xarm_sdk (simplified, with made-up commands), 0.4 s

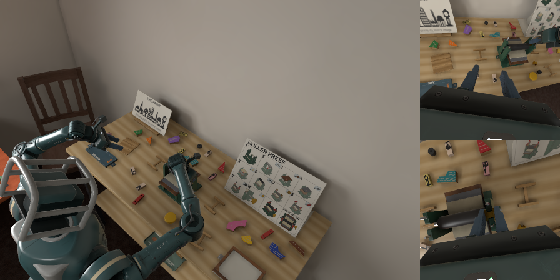R 618 -26 141, 43 1 -90, 0 -100 -1, 20. L 451 276 281, 66 -25 -70, -35 -94 0, 47. Base. Camera -66 -662 1298, 57 44 -69, 65 -76 5
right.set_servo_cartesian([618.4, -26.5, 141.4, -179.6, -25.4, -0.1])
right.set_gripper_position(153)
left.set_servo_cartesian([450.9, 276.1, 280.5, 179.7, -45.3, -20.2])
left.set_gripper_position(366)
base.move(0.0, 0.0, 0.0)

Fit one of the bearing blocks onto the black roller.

right.set_servo_cartesian([618.6, -26.5, 132.1, -179.5, -25.4, -0.1])
right.set_gripper_position(0)
